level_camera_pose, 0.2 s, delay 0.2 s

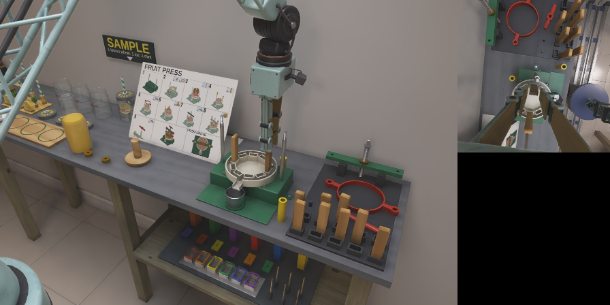R 110 555 883, 0 100 0, -47 0 -88, 34. Camera 737, -1 56 83, 100 2 0
R528639471500600500453500412034

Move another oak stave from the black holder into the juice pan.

R526627457492600504452500412022
